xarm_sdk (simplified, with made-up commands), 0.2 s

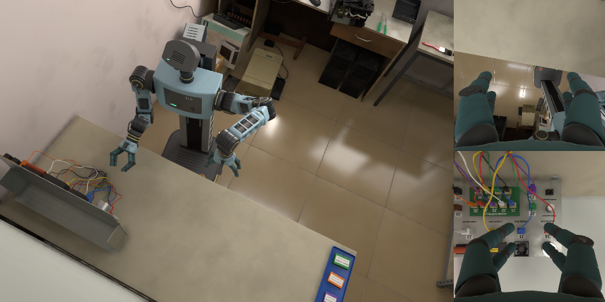R 507 -186 238, 89 -16 -42, 17 99 0, 44, tips 19 -30 131, 19 30 131, -19 30 131, -19 -30 131. L 454 299 461, 0 0 -100, 0 -100 0, 112, tips 19 66 131, 19 -66 131, -19 -66 131, -19 66 131. Base. Camera 1040 372 1730, -46 -5 -89, -27 96 8
right.set_servo_cartesian([506.9, -185.9, 238.4, -180.0, 65.1, 170.2])
right.set_gripper_position(337)
right.move_thumb(18.6, -30.4, 130.7)
right.move_index(18.6, 30.1, 130.8)
right.move_middle(-18.6, 30.1, 130.6)
right.move_ring(-18.6, -30.3, 131.0)
left.set_servo_cartesian([453.9, 299.2, 460.8, 179.9, 0.1, 0.1])
left.set_gripper_position(850)
left.move_thumb(18.6, 66.1, 131.0)
left.move_index(18.6, -66.1, 131.1)
left.move_middle(-18.6, -66.1, 131.1)
left.move_ring(-18.6, 66.1, 131.0)
base.move(0.0, 0.0, 0.0)

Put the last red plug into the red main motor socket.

right.set_servo_cartesian([498.4, -194.5, 234.6, -180.1, 64.2, 169.4])
right.set_gripper_position(340)
right.move_thumb(18.6, -30.9, 131.0)
right.move_index(18.6, 29.6, 130.6)
right.move_middle(-18.6, 30.4, 130.7)
right.move_ring(-18.6, -30.0, 130.3)
left.set_servo_cartesian([454.2, 299.9, 460.6, 179.9, 0.1, 0.1])
